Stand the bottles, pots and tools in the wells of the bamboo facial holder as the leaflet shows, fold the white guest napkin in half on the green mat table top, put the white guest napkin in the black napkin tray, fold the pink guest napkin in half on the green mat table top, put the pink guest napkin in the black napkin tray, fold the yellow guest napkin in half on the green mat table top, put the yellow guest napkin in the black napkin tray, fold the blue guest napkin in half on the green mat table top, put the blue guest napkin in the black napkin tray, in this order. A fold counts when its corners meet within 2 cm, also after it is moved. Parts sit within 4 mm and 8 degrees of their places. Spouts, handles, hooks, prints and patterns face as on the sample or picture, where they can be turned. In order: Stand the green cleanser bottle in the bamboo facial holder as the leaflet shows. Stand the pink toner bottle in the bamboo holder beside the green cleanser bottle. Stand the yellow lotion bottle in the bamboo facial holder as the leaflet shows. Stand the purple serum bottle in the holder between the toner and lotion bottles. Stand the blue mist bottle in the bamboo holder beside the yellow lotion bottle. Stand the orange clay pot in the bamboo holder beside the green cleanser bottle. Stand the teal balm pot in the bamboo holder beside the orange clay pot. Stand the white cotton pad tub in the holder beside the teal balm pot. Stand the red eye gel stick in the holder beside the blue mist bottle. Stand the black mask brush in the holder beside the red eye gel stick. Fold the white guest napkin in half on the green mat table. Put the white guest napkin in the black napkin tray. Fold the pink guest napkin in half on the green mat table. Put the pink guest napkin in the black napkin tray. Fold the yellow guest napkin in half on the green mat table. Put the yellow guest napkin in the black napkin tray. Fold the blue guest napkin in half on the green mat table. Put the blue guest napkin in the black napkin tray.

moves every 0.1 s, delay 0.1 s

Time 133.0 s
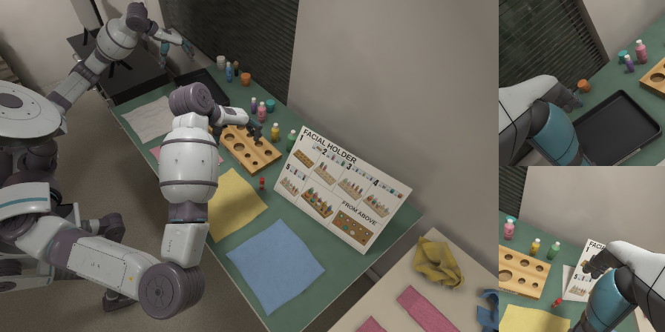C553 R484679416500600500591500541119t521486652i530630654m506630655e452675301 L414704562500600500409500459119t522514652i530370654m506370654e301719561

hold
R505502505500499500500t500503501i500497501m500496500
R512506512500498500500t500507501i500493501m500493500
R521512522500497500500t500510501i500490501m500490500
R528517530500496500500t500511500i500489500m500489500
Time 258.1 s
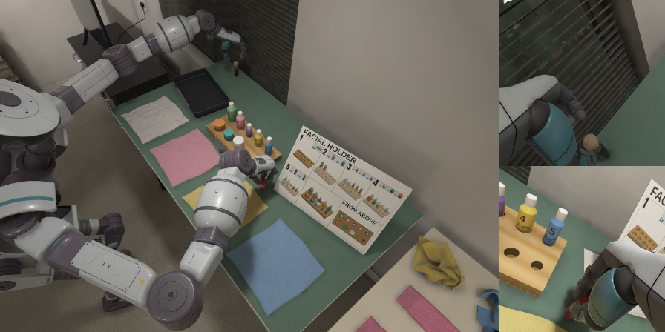C553 R509745424503600502585496553009t521540653i530566655m505573654e452691297 L480732615508600502403508475056t521480653i530403655m506403655e354693551

Ri500495498
hold
Rt500508498
Rm501497498
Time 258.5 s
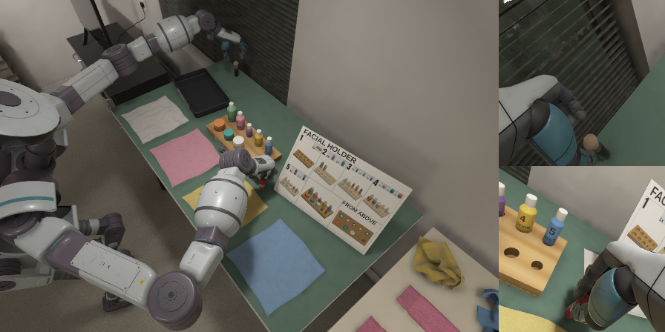C553 R509745424503600502585496553009t521540653i530566654m505573654e452691297 L480732615508600502403508475056t521480653i530403655m506403655e354693551

R500499500
R500490500t501508498i500495498
R500478501
R500467504500502500500
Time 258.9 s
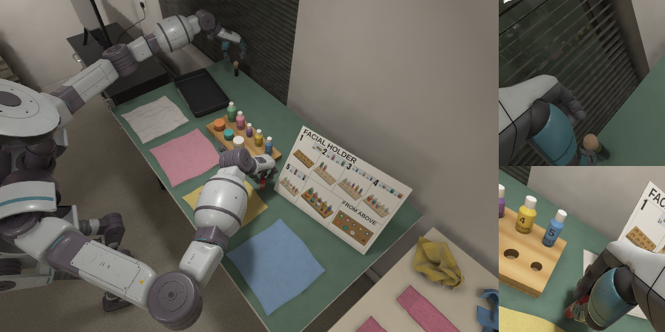C553 R509743424503600502585496553009t521540653i530566654m506573654e451690297 L480733615508600502403508475056t521480653i530403655m506403655e354693551

R499464508500505500500
R498473513500510500500
R497486515500515500500e508488521
R497495516500517500500m500496499
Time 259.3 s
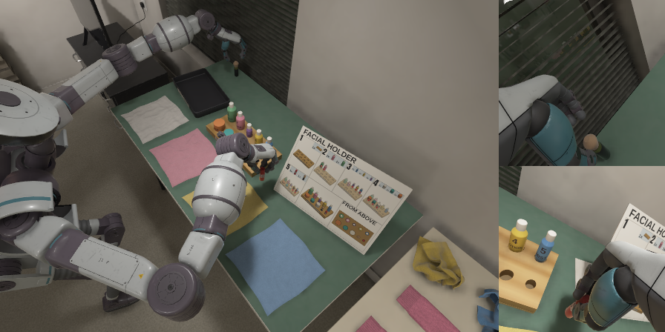C553 R508730428503600502589496545009t521540653i530566654m506573654e453685300 L479732615508600502403508475056t521480653i530403655m506403655e354693551

R497497516499518500500t502509498i499495498
R498498516499518500500
R497499516500518500500
R497499516500518500500
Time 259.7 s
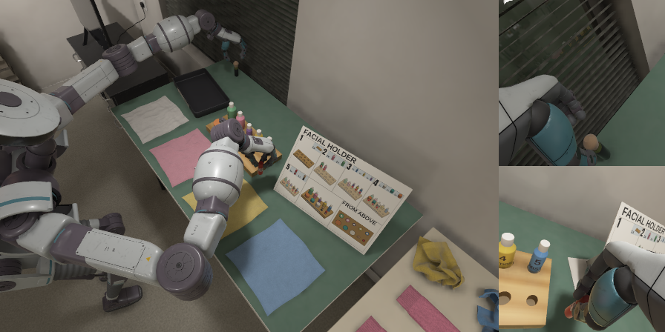C553 R507729435503600501598496517009t521541653i530566654m506573654e458682314 L480732615508600502403508475056t521480653i530403655m506403655e354693551

R497499516499518500500
R498499516499518500500
R497498516499518499500
R497498516499518499500
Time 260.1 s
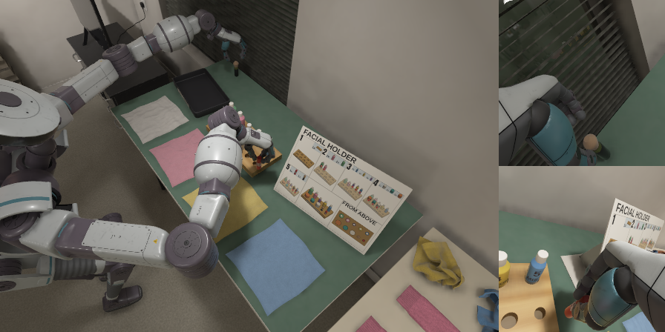C553 R506729441503600500600497492009t521541653i530566654m506573654e461681327 L480733615508600502403508475056t521480653i530403655m506403655e354693551

R497498516499518500500
R498499516500518500500
R498499516500517500500
R497502516499515500500e500491534
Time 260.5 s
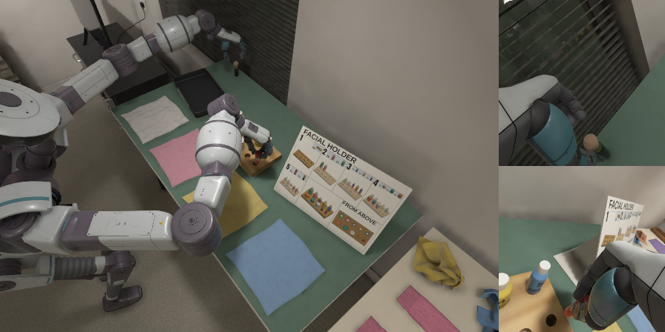C553 R505728448503600500594497467009t521541653i530566654m506573654e462680341 L480733615508600502403508475056t521480653i530403655m506403655e354693551

R497505515499513500500e498482530
R498511511500508499500e498483521
R499516505e498487508
R500513500e499493503
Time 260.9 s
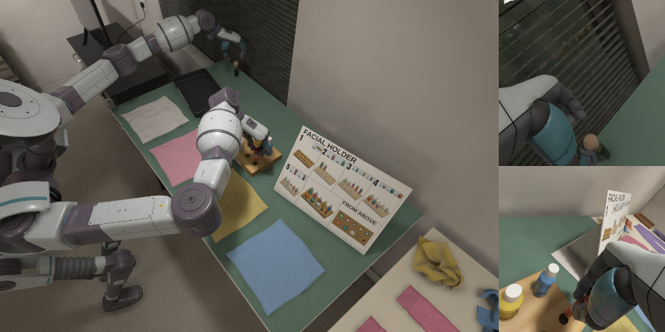C553 R504733452504600499590496456009t521541653i530566654m506573654e462675350 L479733615508600502403508475056t521480653i530403655m506403655e354694551

R501503500500500500500e499495500
Re500500501
hold
R500500500
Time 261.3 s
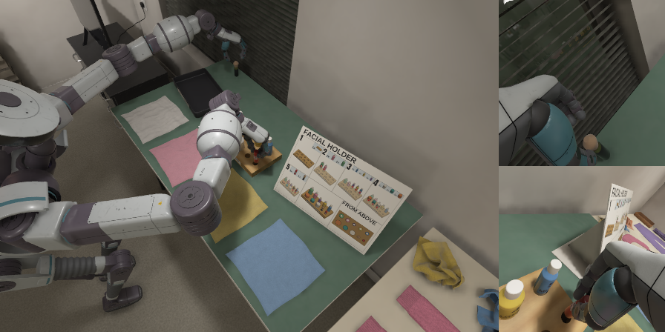C553 R504734452504600499589496455009t521541653i530566654m506573654e461673350 L480732615508600502403508475056t521480653i530403655m506403655e354693551

hold
hold
hold
hold
R500501500
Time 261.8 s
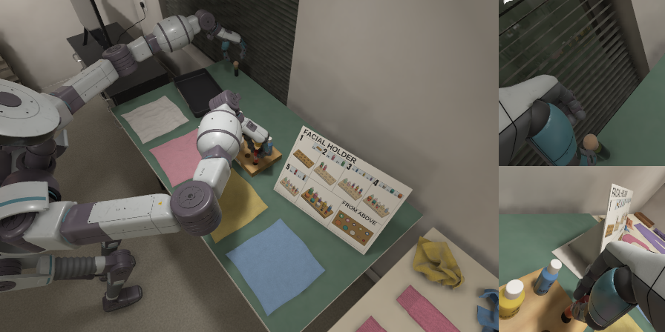C553 R504734452504600499589496456009t521541653i530566654m506573654e461673350 L480732615508600502403508475056t521480653i530403655m506403655e354693551

R499502500499501501500
R499504501498502501500
R499505502497502501500
R499507502497502500500
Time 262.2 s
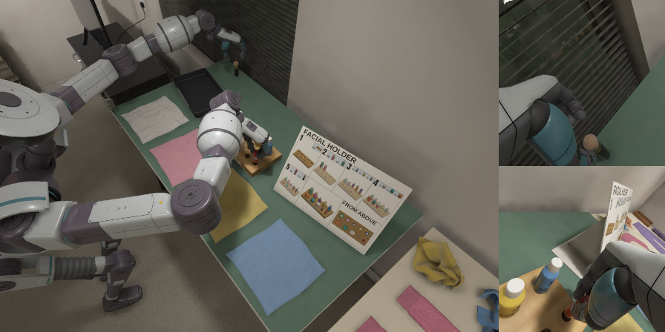C553 R504735452502600496589496454009t521541653i530566654m506573654e461674352 L480732615508600502403508475056t521480653i530403655m506403655e354693551

R499505501498502500500
R499503500
R500501500
R500502500
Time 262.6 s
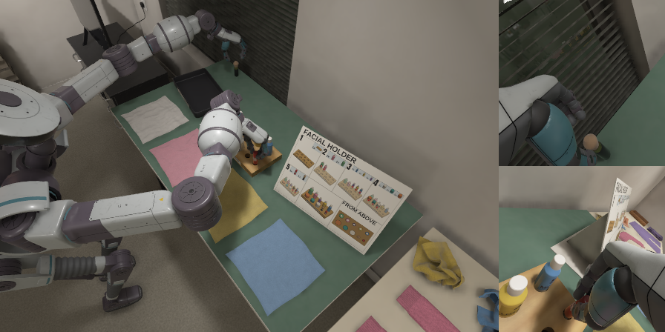C553 R504737453502600495588496452009t521541653i530566654m506573654e461674354 L480733615508600502403508475056t521480653i530403655m506403655e354693551

R500502500
R500502500
R500502500
R500503500
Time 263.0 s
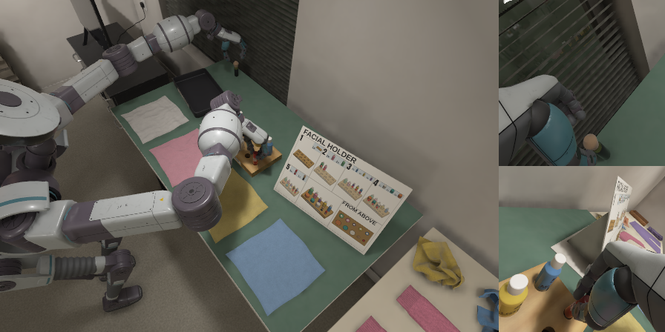C553 R504737453502600495588495452009t521541653i530566654m506573654e461675354 L480733615508600502403508475056t521480653i530403655m506403655e354693551

R500504500
R500505500
R500505500
R500506500
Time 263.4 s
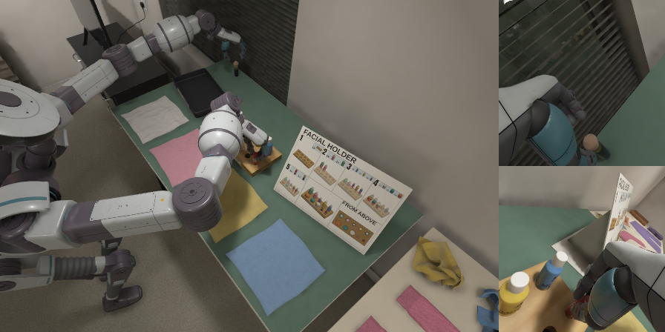C553 R504739453502600495588495452009t521541653i530566654m506573654e461675354 L480732615508600502403508475056t521480653i530403655m506403655e354693551

R500506500
R500506500
R500505500
R500505500
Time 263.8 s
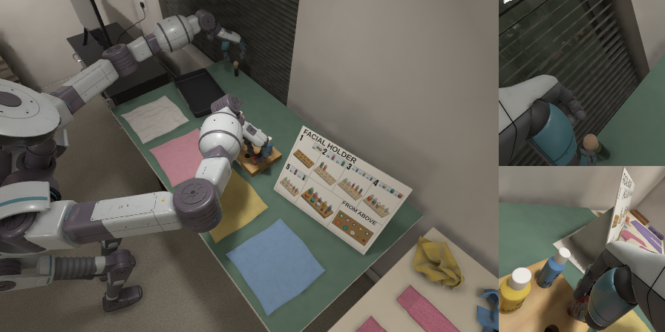C553 R504742453502600495588496452009t521541653i530566654m506573654e462677354 L480733615508600502403508475056t521480653i530403655m506403655e354693551

R500504500
R500503500
R500502500
R500503500
R500504500
R500500500
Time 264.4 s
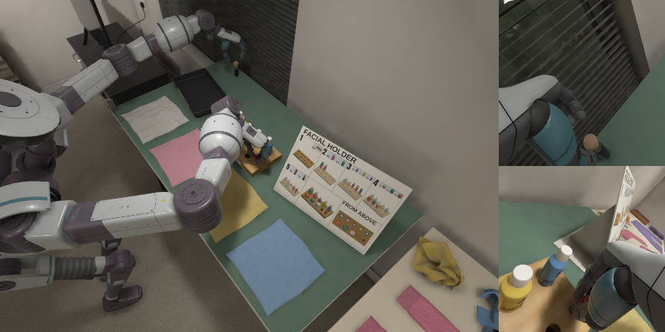C553 R504743453502600495588495452008t521541653i530566654m506573654e462678354 L479732615508600502403508475056t521480653i530403655m506403655e354693551

hold
hold
hold
hold
hold
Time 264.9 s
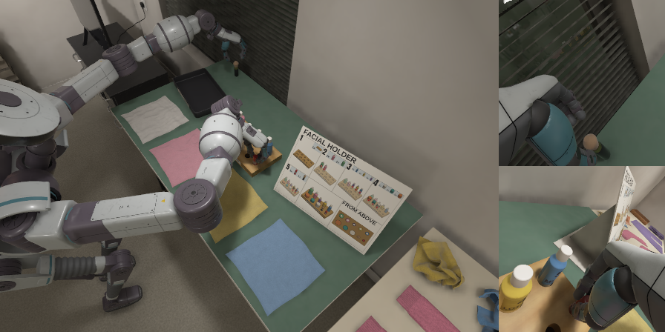C553 R504743453502600495588495452009t521541653i530566654m506573654e462677354 L480732615508600502403508475056t521480653i530403655m506403655e354693551

Rt501507499
Rt500503499i500498499m500499499
Rt500499500i500501500m500501500
hold
Rt500499500i500501500m500501500
Rt500499500i500501500m500501500
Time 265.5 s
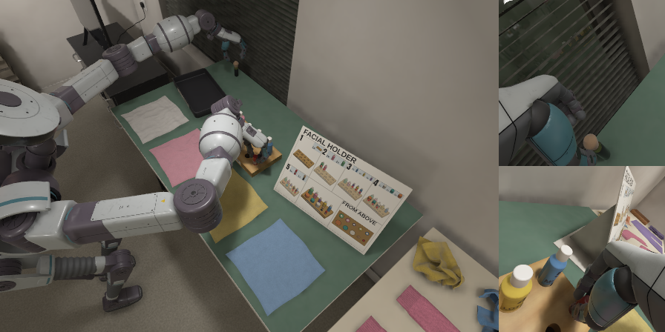C553 R504743453502600495588496452011t521539653i530567654m506574654e462677354 L480732615508600502403508475056t521480653i530403655m506403655e354693551

Rt500497500i500503500m500503500
Rt500494500i500510500m500507500
Rt500492500i500516501m500509500
Rt500490500i500517501m500511500
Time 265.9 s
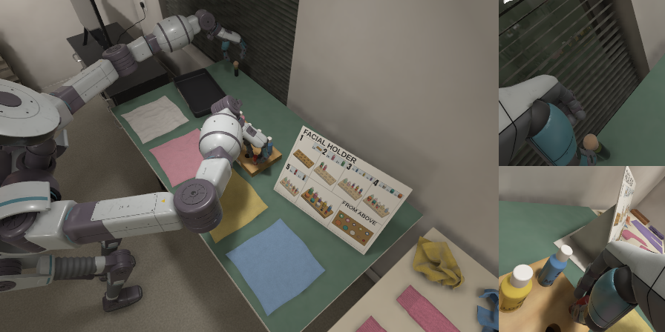C553 R504743453502600495588496452017t521536653i530570654m506578654e462678354 L480732615508600502403508475056t521480653i530403655m506403655e354693551

Rt500491500i500513500m500509500
Rt501495500m500505500
Rt501499500
hold
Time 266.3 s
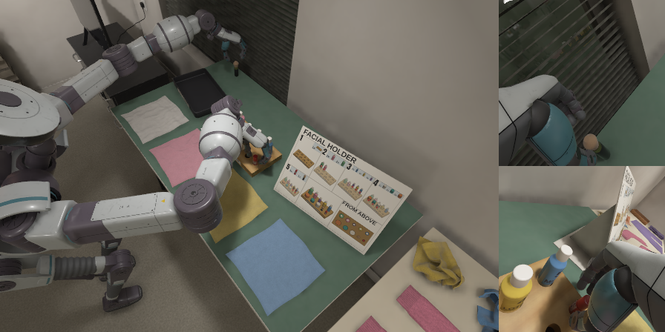C553 R504743453502600495588496452042t521526653i530588654m506589654e462678354 L480732615508600502403508475056t521480653i530403655m506403655e354693551

Rt500501500
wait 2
R500489500 L500502500
R500476499 L501504500
R500461497e495467497 L501506500e500501499
R500456493500499500500e494461493 L501506500e502503499
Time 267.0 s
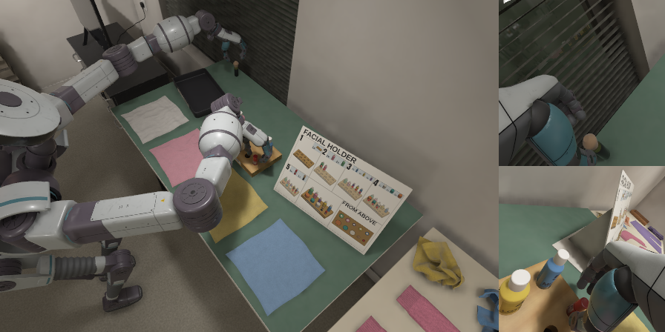C553 R504738453502600495588495452042t522527653i530589654m506589654e462675354 L480733615508600502403508475056t521480653i530403655m506403655e354694551

R500459485500494500500e495469478 L501507501e503503499
R500473475500489501500e497484461 L501509500
R502485467501485502500 L502508500
R502491465501483502500 L502507499
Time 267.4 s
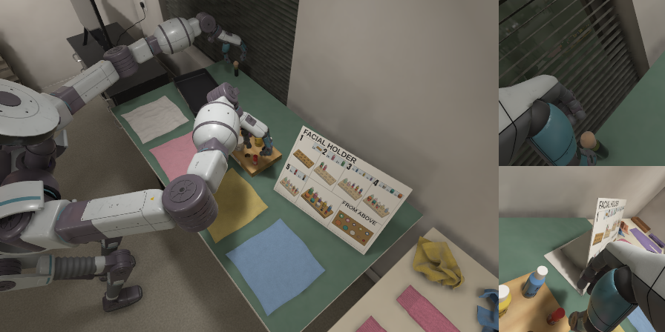C553 R504723445503600495592496462042t522527653i530589654m506589654e459663340 L480737615508600502403508475056t521480653i530403655m506403655e355695551

R500496464501483501500 L500508500
R499496465501482501500 L500508500
R500496465501482501500e492513445 L499509501
R500495465501483501500 L500508500
